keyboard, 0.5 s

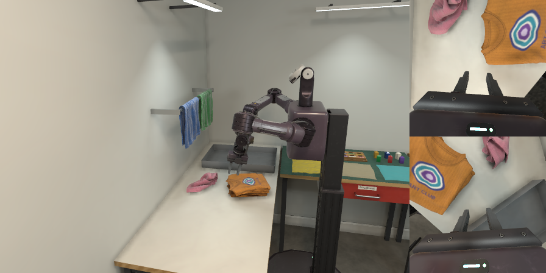R 227 713 1867, -19 98 5, -69 -17 70, 40. L 141 730 1574, -23 97 7, 97 23 1, 40. Base. Camera 1713, -1 31 95, 100 4 0

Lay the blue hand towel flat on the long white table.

R> a14 r2 s6 k4 e19 j2 L> a10 r4 s1 e1 j1 x3
